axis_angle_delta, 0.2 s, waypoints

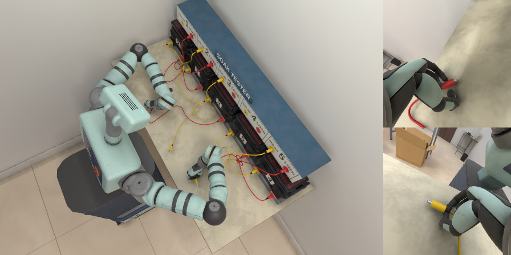R 360 -268 3, -7 -25 -97, -97 25 0, 0, tips 14 34 90, 16 41 91, 6 38 51. L 355 194 1, 11 15 -98, 82 -57 0, 12, tips 14 -22 90, 14 -57 92, 5 -36 62. Base. Camera 207 -456 1265, 20 32 -93, 87 -49 2

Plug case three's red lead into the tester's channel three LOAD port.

right position: 0.0 0.0 0.0; rotation: -0.32 0.03 0.95 0.1; thumb: 0.2 1.2 -0.7; index: 0.2 -1.1 -0.8; middle: 0.0 0.0 0.1
left position: 0.0 0.0 0.0; gripper: 1.2; thumb: -0.1 0.1 0.0; index: 0.0 0.0 0.0; middle: 0.0 0.0 0.0
base: 0.0 0.0 0.0
